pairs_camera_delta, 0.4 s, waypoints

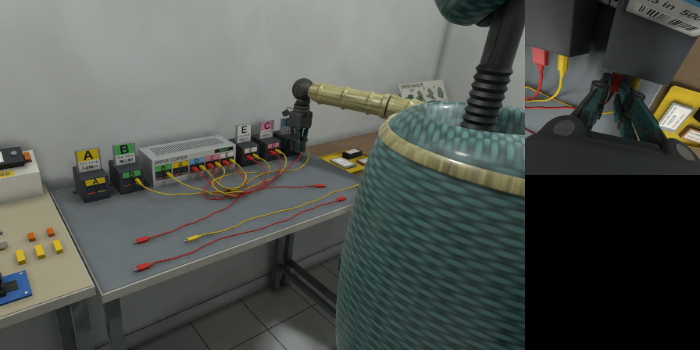R 143 -115 1582, -6 91 41, 81 -20 56, 16. Base. Camera 598, 6 -91 -41

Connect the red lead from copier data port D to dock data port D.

position x=-14 y=-9 z=+12 rotation rx=+0.1 ry=+0.0 rz=-0.1 grip=-16 | base forward=+0 left=+0 turn_left=+0.0
